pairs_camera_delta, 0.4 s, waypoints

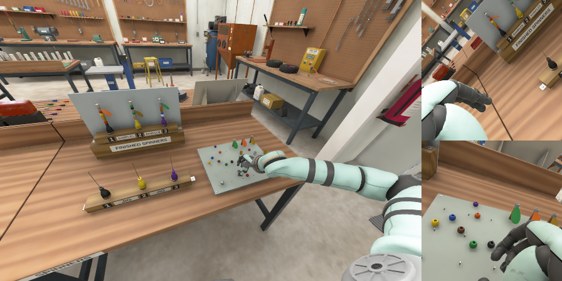R 118 126 617, -46 67 59, 7 -63 77, 15, tips 14 20 91, 14 58 92, 6 37 62. L -470 163 132, -5 77 63, 34 61 -72, 81, tips 13 10 103, 18 -89 104, 3 -90 105. Base. Head -20 32. Camera 551, 5 -77 -63

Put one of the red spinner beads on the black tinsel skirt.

R: position x=+77 y=+26 z=+42 rotation rx=-0.5 ry=+4.3 rz=+3.9 grip=+1 thumb thumb_x=+0 thumb_y=+0 thumb_z=+0 index index_x=+0 index_y=+0 index_z=+0 middle middle_x=+0 middle_y=+0 middle_z=+0 | L: position x=+0 y=+0 z=+0 | base forward=+0 left=+0 turn_left=+0.0
